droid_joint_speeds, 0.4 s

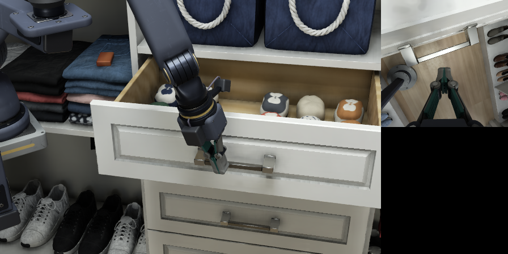R joints 31 35 -7 122 68 15 -132, 463 -218 899, 33 -4 -94, 48 -86 20, 0. Camera -36 -956 1486, 44 75 -49, 85 -52 -2

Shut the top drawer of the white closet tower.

[0.15, 0.17, 0.19, -0.06, 0.34, -0.14, -0.36, 1.00]
